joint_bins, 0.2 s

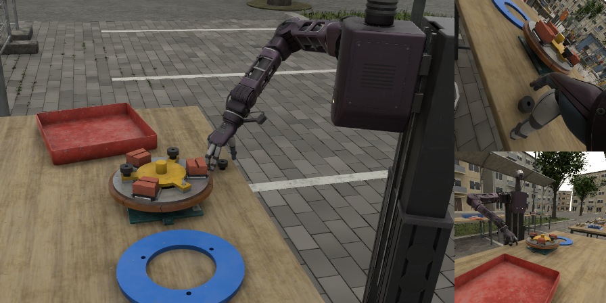R joints 80 59 -122 113 57 -19 13, 405 -154 23, 0 0 -100, 54 84 0, 81, tips 13 -10 103, 20 89 104, 6 89 105, -8 34 56, -18 33 50. Torso joints 741. Base. Camera 200 1103 651, 14 -90 -42, -98 -17 4

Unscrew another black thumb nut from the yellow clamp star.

141 133 125 137 139 121 123 255 128 128 128 128 128 128 128 128 128 128 128 128 128 128 128 128 128 128 128
